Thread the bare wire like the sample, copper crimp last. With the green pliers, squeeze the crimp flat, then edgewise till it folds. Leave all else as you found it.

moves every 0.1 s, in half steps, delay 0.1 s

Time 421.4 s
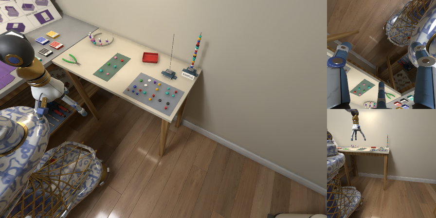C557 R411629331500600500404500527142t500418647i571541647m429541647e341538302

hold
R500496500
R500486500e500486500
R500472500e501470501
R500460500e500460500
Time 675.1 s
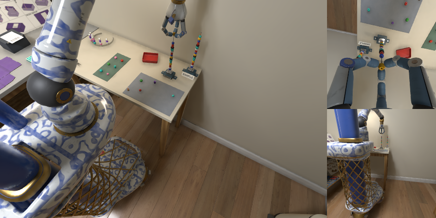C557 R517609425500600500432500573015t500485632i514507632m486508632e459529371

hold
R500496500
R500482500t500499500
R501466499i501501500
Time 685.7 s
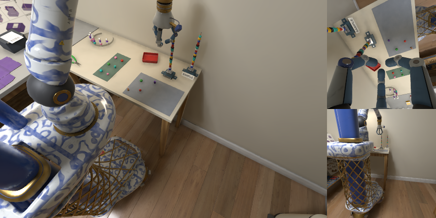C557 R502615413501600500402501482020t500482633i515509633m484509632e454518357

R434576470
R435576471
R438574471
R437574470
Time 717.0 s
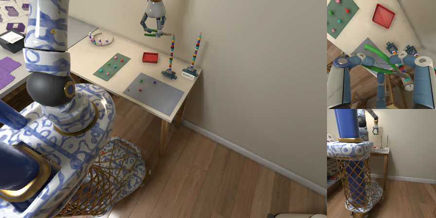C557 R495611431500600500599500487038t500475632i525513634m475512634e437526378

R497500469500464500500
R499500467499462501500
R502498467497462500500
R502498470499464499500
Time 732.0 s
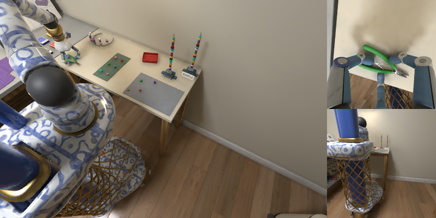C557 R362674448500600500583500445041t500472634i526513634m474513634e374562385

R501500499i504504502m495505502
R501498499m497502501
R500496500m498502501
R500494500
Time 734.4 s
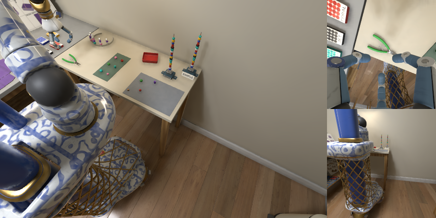C557 R362644448500600500584500445054t500465636i530518636m470518636e377545377

hold
hold
hold
hold
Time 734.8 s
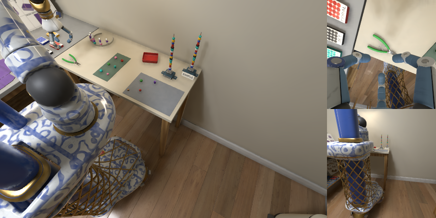C557 R362644448500600500584500445054t500465636i530518636m470518636e377545377

done
